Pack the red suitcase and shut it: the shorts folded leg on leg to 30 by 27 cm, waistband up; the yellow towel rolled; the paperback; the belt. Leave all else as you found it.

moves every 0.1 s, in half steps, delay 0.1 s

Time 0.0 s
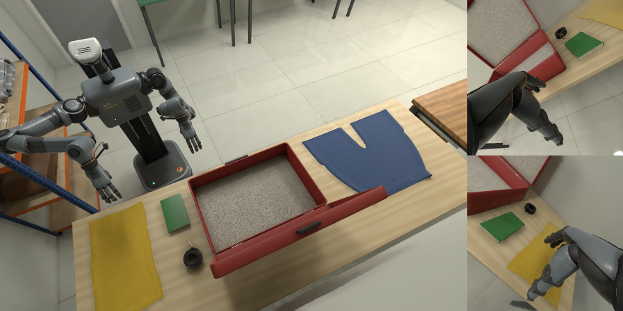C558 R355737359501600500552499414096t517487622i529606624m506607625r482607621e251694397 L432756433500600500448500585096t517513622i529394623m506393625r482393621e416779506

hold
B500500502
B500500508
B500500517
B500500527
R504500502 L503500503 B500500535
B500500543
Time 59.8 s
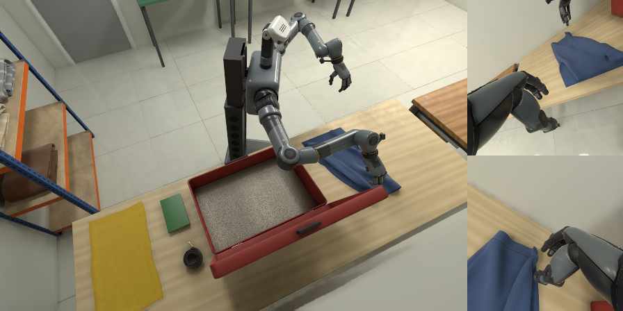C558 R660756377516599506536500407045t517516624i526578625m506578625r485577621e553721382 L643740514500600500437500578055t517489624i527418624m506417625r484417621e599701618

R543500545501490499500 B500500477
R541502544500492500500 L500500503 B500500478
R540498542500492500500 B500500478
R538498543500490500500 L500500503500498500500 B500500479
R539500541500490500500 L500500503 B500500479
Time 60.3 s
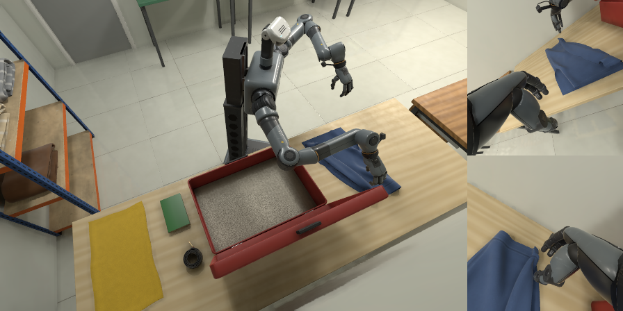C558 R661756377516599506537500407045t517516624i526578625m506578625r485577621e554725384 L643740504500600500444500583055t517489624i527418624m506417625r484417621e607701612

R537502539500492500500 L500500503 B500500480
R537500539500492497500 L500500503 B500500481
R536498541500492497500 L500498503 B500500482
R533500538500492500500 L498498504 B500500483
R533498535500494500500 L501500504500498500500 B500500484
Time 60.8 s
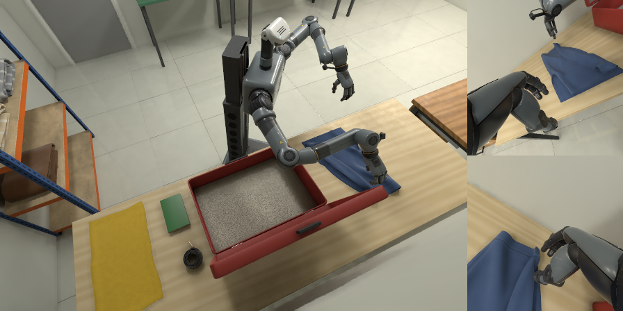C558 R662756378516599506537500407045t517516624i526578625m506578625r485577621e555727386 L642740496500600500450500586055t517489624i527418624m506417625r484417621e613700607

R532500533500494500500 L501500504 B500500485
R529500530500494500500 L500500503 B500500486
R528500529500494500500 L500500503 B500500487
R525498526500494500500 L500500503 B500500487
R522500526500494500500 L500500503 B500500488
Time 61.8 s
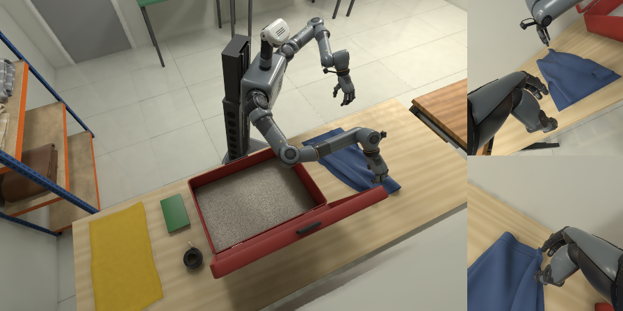C558 R664756380516599506538500408045t517516624i526578625m506578625r485577621e557729390 L641740489500600500455500589055t517489624i527418624m506417625r484417621e619699600

R512500516500496500500 L501500504500498500500 B500500495
R508500512
R508500509500498500500e507492502 L498498504 B500500498
R507500507 L500500506
R506498506 L503500506500498500500
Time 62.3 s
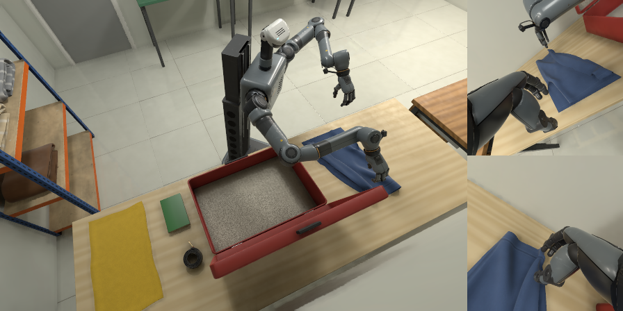C558 R665756382516599507539500408045t517516624i526578625m506578625r485577621e557728391 L641740488500600500455500589055t517489624i527418624m506417625r484417621e620699600

R506500506 L501500504
R503498503
hold
hold
hold
R495502513500496500500t500498500i500501500m500502500r500502500
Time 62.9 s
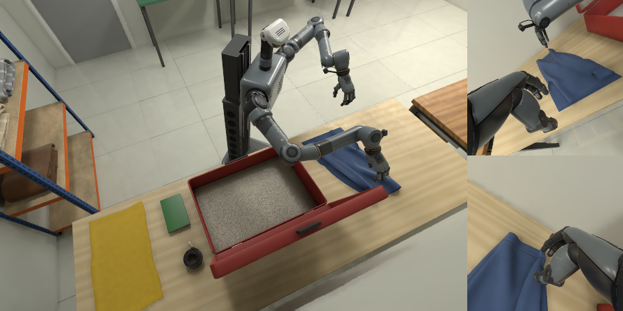C558 R665756382516599507539500408045t517516624i526578625m506578625r485577621e558728391 L641740489500600500455500589055t517489624i527418624m506417625r484417621e619698600

R491504528499490501500m500501500
R485508545497484503500t500494500i500505500m500505500r500506500
R482512556498480504500t500498500i500501500m500501500r500502500
R480518557498478504500t500494500i501506500m500506500r499506500
R482520556498478504500t500498500i500502500m500502500r500502500
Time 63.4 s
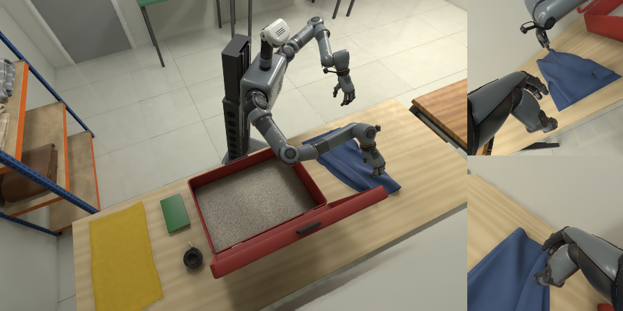C558 R662758393513599507551500414052t517512624i527581625m506581625r484582621e555730390 L641740489500600500455500589055t517489624i527418624m506417625r484417621e619698600

R482524553498478504500t500493500i501507500m500507500r499507500
R482524553498478504500t500498500i500502500m500502500r500502500
R482526550498478504500t500493500i501507500m500507500r499506500
R482530548497478503500t500496500i500503500m500503500r500503500
R482534545499480501500t500491500i501508500m500508500r499508500e485508495
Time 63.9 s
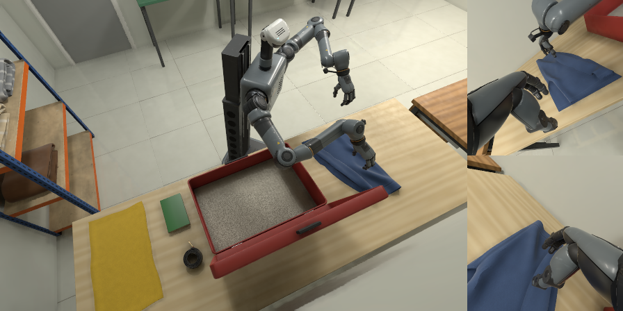C558 R657766408508599506569499428069t516504624i527589625m506589625r484589621e551734389 L641740489500600500455500589055t517489624i527418624m506417625r484417621e619698600

R483538543499480501500t500496500i500504500m500504500r500504500
R486542541499480499500t500492500i501508500m500508500r499508500
R486546541499480499500t500496500i500504500m500505500r500504500
R489540532499482499500t501495500i500505500m500506500r500505500
R492528521499488499500
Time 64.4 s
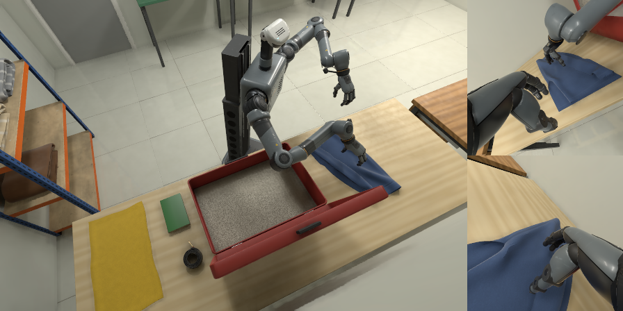C558 R653777419507600506581497441087t516495624i528598625m506598625r483598621e547738389 L641740489500600500455500589055t517489624i527418624m506417625r484417621e619698600

R495514510500494500500
R498506504r500501500
hold
hold
hold
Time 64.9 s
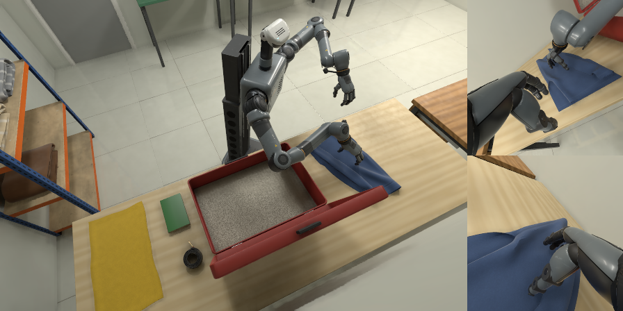C558 R652779420507600506583497444090t517494624i528600625m506600625r483600621e547739389 L641740489500600500455500589055t517489624i527418624m506417625r484417621e619698600

hold
R499498499
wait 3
Re502480493
Re506450483
Re509432480
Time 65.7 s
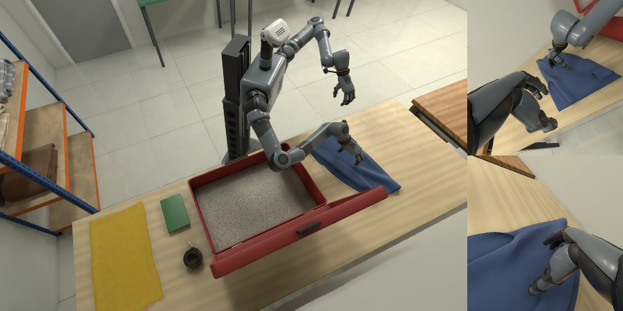C558 R652779420507600506583497444090t517494624i528600625m506600625r483600621e547734387 L641740489500600500455500589055t517489624i527418624m506417625r484417621e619698600

R499500501e510428485
Re512426489
R499500499e513426493
R499500499e511434497
Re514436500
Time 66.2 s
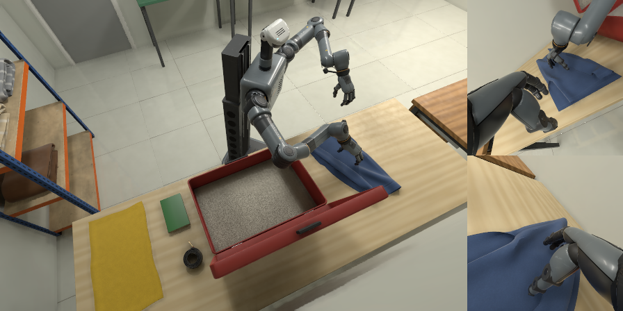C558 R652779420507600506583497444090t517494624i528600625m506600625r483600621e550715385 L641740489500600500455500589055t517489624i527418624m506417625r484417621e619698600

Re514434506
R500500500e514434509
Re511448509
hold
R499500499
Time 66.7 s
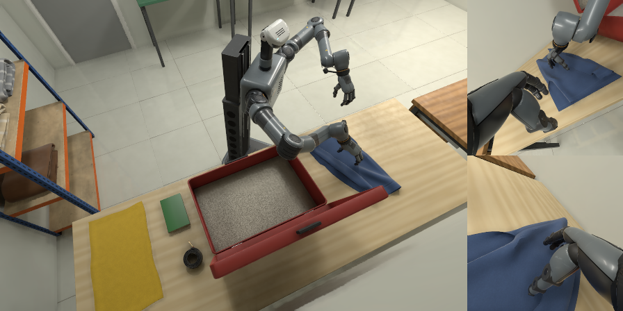C558 R652779420508600506583497444090t517494624i528600625m506600625r483600621e553701387 L641740489500600500455500589055t517489624i527418624m506417625r484417621e619698600

R499502499
hold
hold
R500502500
R500506500501500501500
R500508500503500500500
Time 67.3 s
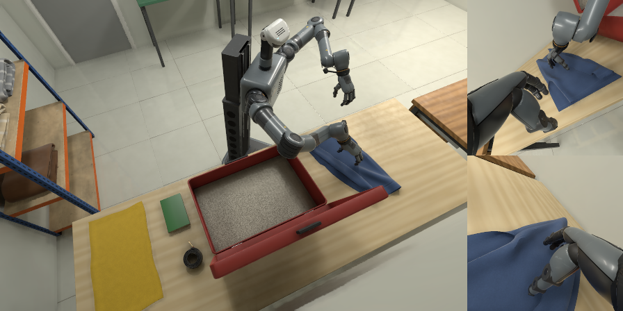C558 R652780420507600506583498444090t517494624i528600625m506600625r483600621e553702387 L641740489500600500455500589055t517489624i527418624m506417625r484417621e619698600

R500508500
R500508500501502499500
R499510501
R499510501503500500500
R500508500
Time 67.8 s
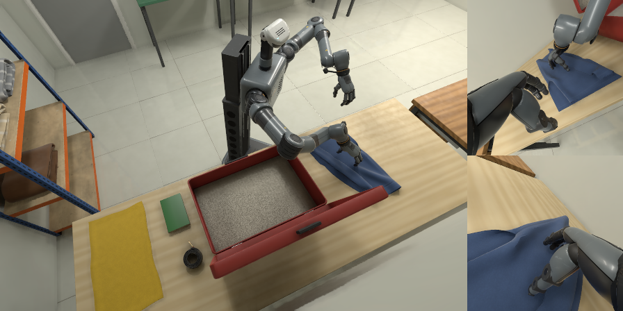C558 R652782420508599508582498443090t517494624i528600625m506600625r483600621e553703386 L641740489500600500455500589055t517489624i527418624m506417625r484417621e619698600

R500508500
R500508500501500499500
R500510500
R500510500
R500508500
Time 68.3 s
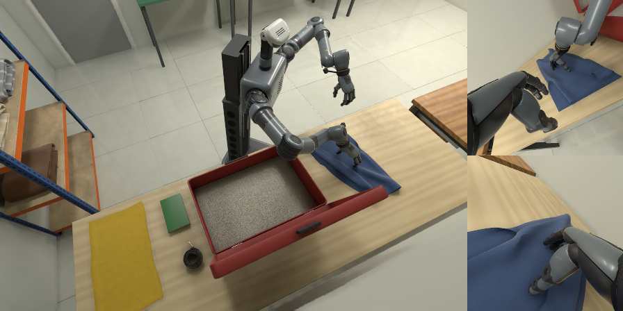C558 R652784420508599509582498443090t517494624i528600625m506600625r483600621e553705386 L641740489500600500455500589055t517489624i527418624m506417625r484417621e619698600

R500508500
R500508500e506496503
R500510500e506498503
R500500500
hold
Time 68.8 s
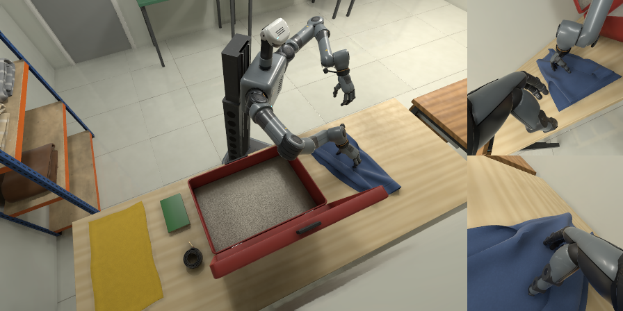C558 R652786420508599508582498443090t517493624i528600625m506600625r483600621e554705387 L641740489500600500455500589055t517489624i527418624m506417625r484417621e619698600

Rt499500500
Rm500499500
hold
hold
R497498497
R493498496
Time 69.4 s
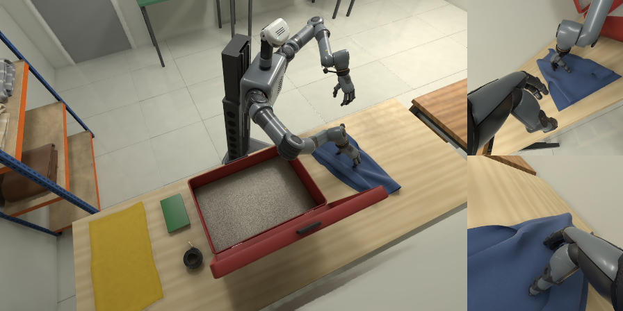C558 R652786420508599509582498443090t517493624i528600625m506600625r483600621e554705386 L641740489500600500455500589055t517489624i527418624m506417625r484417621e619698600

R490496493
R489498491
R488498490
R488498490
R488500490
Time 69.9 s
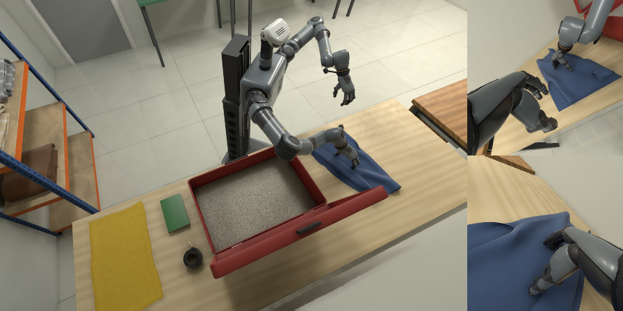C558 R649785417508599509582498443090t516494624i528600625m506600625r483600621e550704385 L641740489500600500455500589055t517489624i527418624m506417625r484417621e619698600

R486500488
R485500490
R486500491
R488500490
R488500490
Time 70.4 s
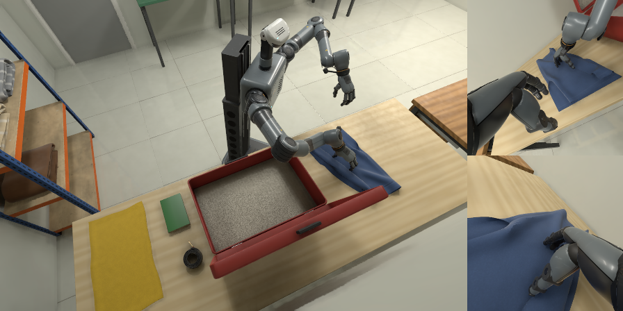C558 R645785415508599509582498443090t516494624i528600625m506600625r483600621e546704383 L641740489500600500455500589055t517489624i527418624m506417625r484417621e619698600

R485500490
R485500490
R488500490
R488500490
R488500490
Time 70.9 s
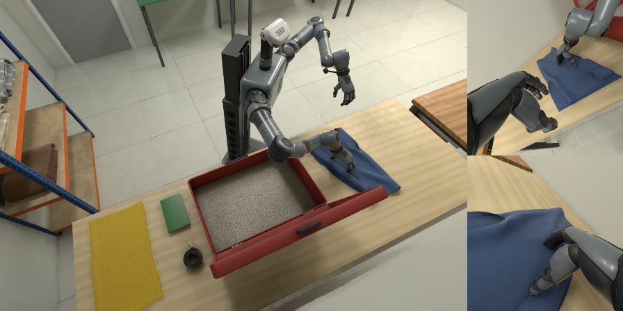C558 R642785412508599509582498443090t516494624i528600625m506600625r483600621e542703382 L641740489500600500455500589055t517489624i527418624m506417625r484417621e619698600

R488500490
R488500490
R486500491
R485500490
R486500488
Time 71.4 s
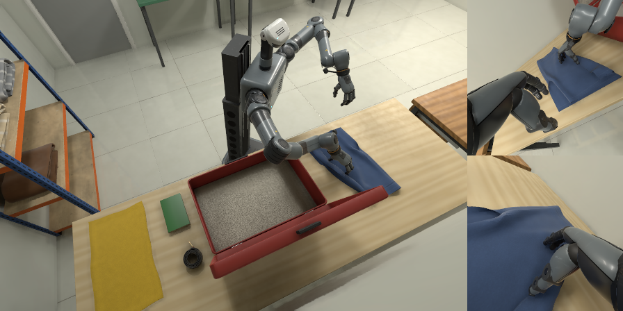C558 R638785409508599509582498443090t516494624i528600625m506600625r483600621e538702381 L641740489500600500455500589055t517489624i527418624m506417625r484417621e619698600

R488500490
R488500490
R486500491
R486500491
R489500491
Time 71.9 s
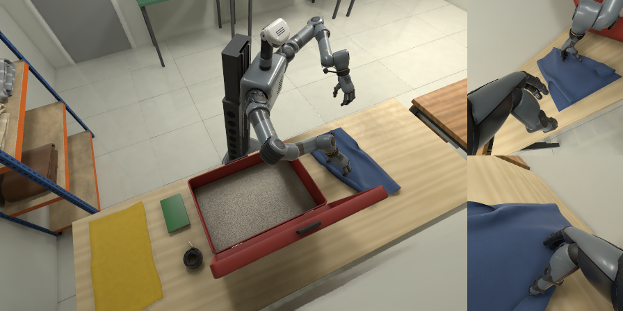C558 R634785406508599509582498443090t516494624i528600625m506600625r483600621e534702380 L641740489500600500455500589055t517489624i527418624m506417625r484417621e619698600

R493500493
hold
hold
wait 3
R496498498
R493500496
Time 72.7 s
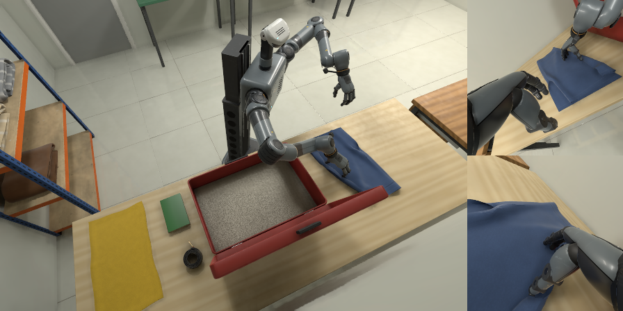C558 R634785406508599509582498443090t516494624i528600625m506600625r483600621e532702380 L641740489500600500455500589055t517489624i527418624m506417625r484417621e619698600

R487500493
R485500490
R483500491501500499500
R483500491
R485500490
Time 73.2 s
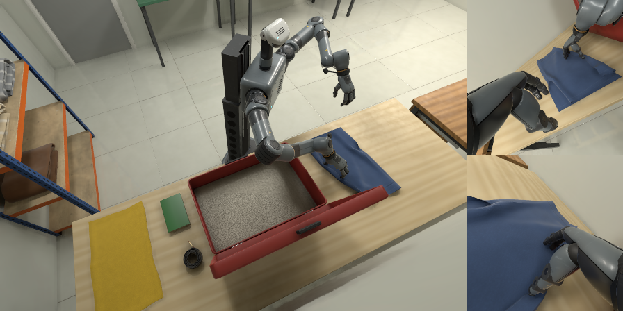C558 R630785403509599509582498443090t516494624i528600625m506600625r483600621e528701380 L641740489500600500455500589055t517489624i527418624m506417625r484417621e619698600

R485500490
R485500490
R485500490
R485500490
R483502491
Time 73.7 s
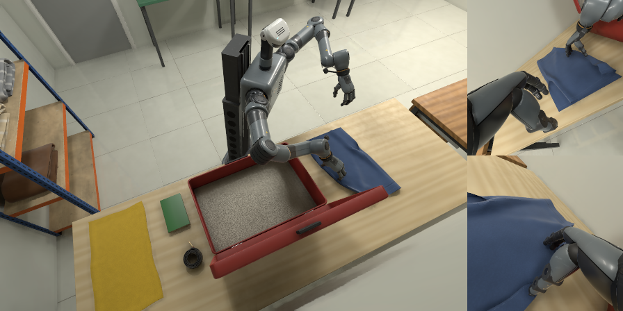C558 R626785401509599509582498443090t516494624i528600625m506600625r483600621e523700379 L641740489500600500455500589055t517489624i527418624m506417625r484417621e619698600

R485502490
R485500490
R485500490
R483500491
R483500491
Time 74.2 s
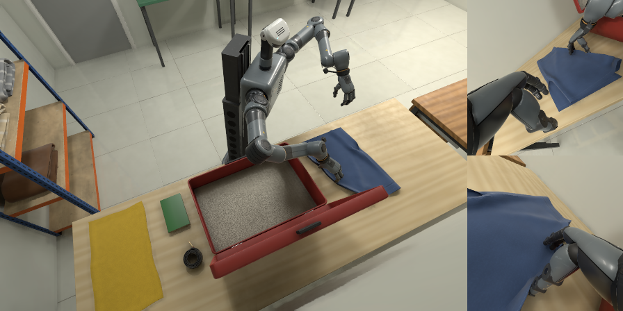C558 R621785398509599509582498443090t516494624i528600625m506600625r483600621e518699380 L641740489500600500455500589055t517489624i527418624m506417625r484417621e619698600

R485500490
R485500490
R483500491
R483500491
R486500491
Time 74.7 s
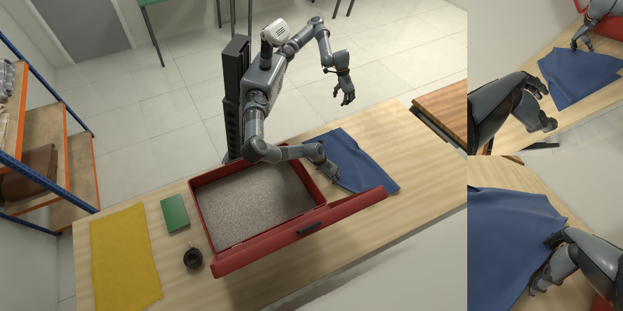C558 R617785395509599509582498443090t516494624i528600625m506600625r483600621e514698380 L641740489500600500455500589055t517489624i527418624m506417625r484417621e619698600

R489498491
R492500494
R494500497
hold
hold
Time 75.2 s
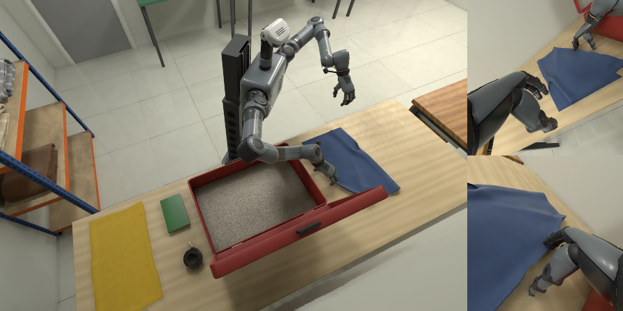C558 R615785394508599509582498443090t516494624i528600625m506600625r483600621e511698380 L641740489500600500455500589055t517489624i527418624m506417625r484417621e619698600

hold
hold
hold
R501500501
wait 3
R501480499499504501500t500502500r500496500 L500500497
R504460496497506506500t500509502i500496501m500497500r500495500e504478504 L499500493
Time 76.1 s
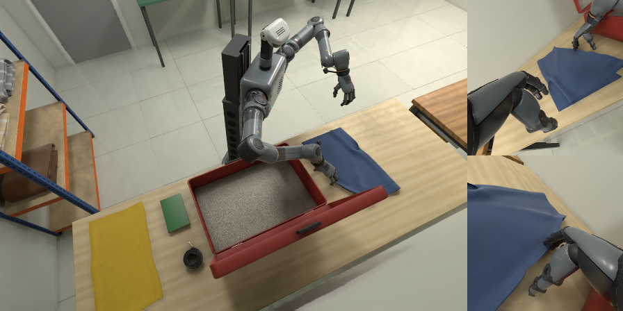C558 R615785394508599509582498443090t516494624i528600625m506600625r483600621e512697381 L641740489500600500455500589055t517489624i527418624m506417625r484417621e619698600

R507438493494510508500t500504500i500496500m500496500 L495500489
R507424490493512510500t500502499m500496499r500497500 L492502483
R498422486494514508500i500499499m500496500 L485504476
R488422478494516506500t500501499i500498499m500496500r500497500 L480506470
R473424465496520504500t500503500i500497500 L471510464e532538467
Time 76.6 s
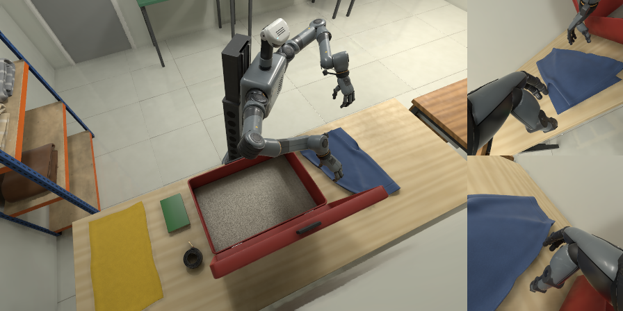C558 R615765390503600503574500433079t517499623i528595625m506594625r483594621e510691382 L638741483500600500455500589055t517489624i527418624m506417625r484417621e624702595

R457428455496520504500t500507501m500498500r500497500 L466514458e539564454
R449438452497520506500t501518501i499492501m500494500 L460518455499498501500e538566444
R446448455498518504500t501500500i500499500m500499500r500498500 L459518451e534552437
R447464459497514503500t500505500i500496500m500497500 L456522448e532536432
R450478465499512501500t500493499i500501499m500501500 L456522445
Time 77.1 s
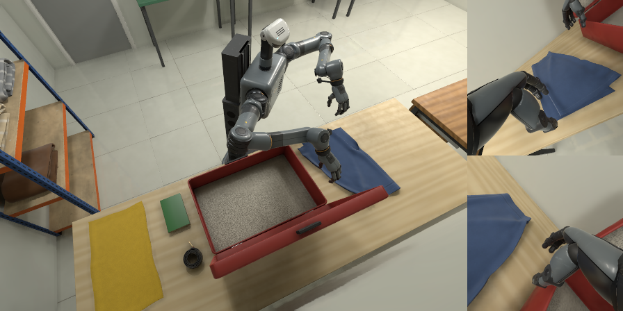C558 R604750379501600501562500422064t517509624i527590625m506590625r483591621e495688387 L629745472499600500454500589055t517489624i527418624m506417625r484417621e634716580

R451486469499510501500 L453526442501498499500
R454486472499508501500 L451530439
R454490472501506501500 L447534435
R454492472501506501500 L447536432
R454492475500508500500 L447540432
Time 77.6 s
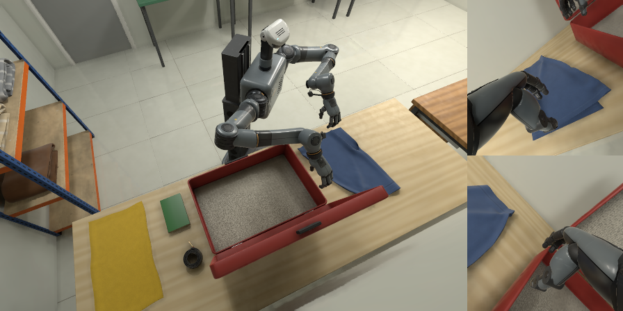C558 R591746371500600501556500417069t517504624i527590625m506590625r484590621e483689394 L616753456500600501453499588055t517489624i527418624m506417625r484417621e639723558

R455492476500508500500 L448544436
R457494475500506500500 L449546441
R458496476499506501500 L453548445
R461496479499506501500 L459552451499498501500e485522443
R464496479500506500500e474508519 L464556457
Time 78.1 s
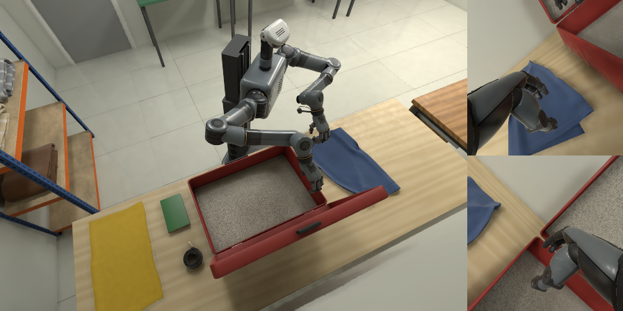C558 R579745364500600500551500414069t517504624i527590625m506590625r484590621e474689400 L603765439500600501453499588055t517489624i527418624m506417625r484417621e636730537

R465496481500506500500 L468566464
R468498481500506500500 L471572470
R475498485 L479562478499500499500
R482498490500502500500 L486546485
L493526493
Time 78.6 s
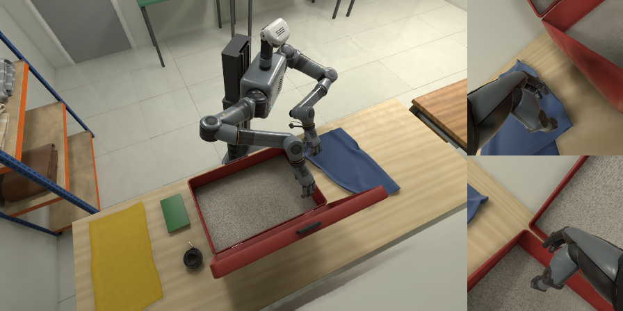C558 R570744359500600500547500412069t517504624i527590625m506590625r484590621e469691405 L595783430500600500452500588055t517489624i527418624m506417625r484417621e632737529

hold
R500500500 L501500501
hold
hold
hold
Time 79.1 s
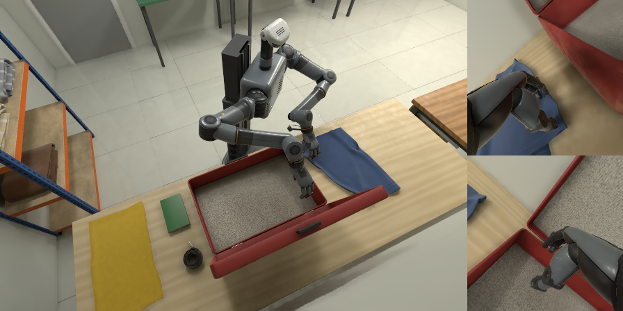C558 R570744359500600500546500411069t517504624i527590625m506590625r484590621e469691405 L595784430500600500452500588055t517489624i527418624m506417625r484417621e631738529

L500502503t500499500i500501500m500501500r500501500
L501508504
L501514507t500496500i500503500r500505500
L501516510t501485498i499508499m500504499r501506500
L500514508t502475496i499513499m500507499
L500510503t501479496i499512499m500508499r500505500
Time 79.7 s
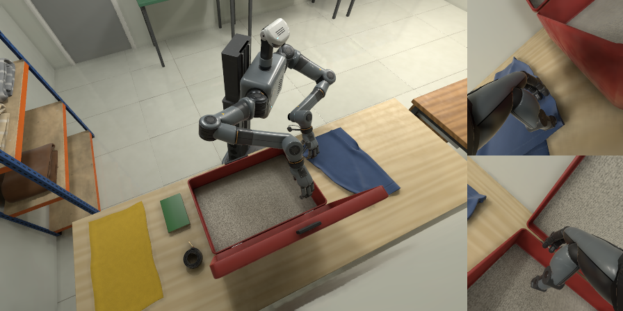C558 R570744359500600500546500411069t517504624i527590625m506590625r484590621e469691405 L595787432500600500452500588036t518476622i526425624m506422624r485423621e631740531

L500508500t500491499m500507500r501506500
L499510501t499501501m500506500r501508500
L499510501501500501500t499505502r501507500
Lt499505502i500501501r501506500
Lt500505501i500500501m500502501
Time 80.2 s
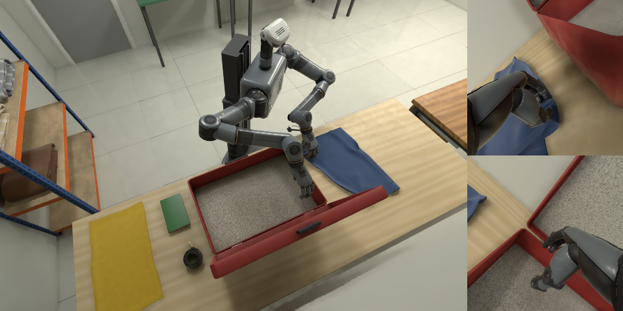C558 R569744359500600500546500411069t517504624i527590625m506590625r484590621e469691405 L595787431500600499452501588021t517468622i525432623m506428623r486433621e631740531

L498508504t500505501m500502501r500503500
hold
Lt500503501
L499508501t500503501i500499500r500501500
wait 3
Lt500504501i500498501r500499500
L500508500t500507501i500495501m500498501r499494500
